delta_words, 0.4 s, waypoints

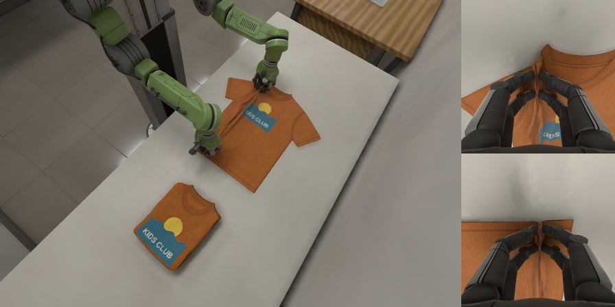R -27 806 333, 1 100 0, -80 1 59, 1, tips 18 -4 146, 18 13 146, -18 11 147, -18 -7 147. L 212 806 654, 1 100 0, 80 -1 -60, 1, tips 18 6 147, 18 -11 147, -18 -10 147, -18 7 147. Base. Camera 1622, 7 93 36, 100 -8 0

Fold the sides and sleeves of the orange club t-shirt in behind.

R right 0 tipaway 0 close 1t500526483i500462476m500462475r500538473 L right 1 tipaway 0 close 1t500473483i500539474m500539474r500462473 B500500500
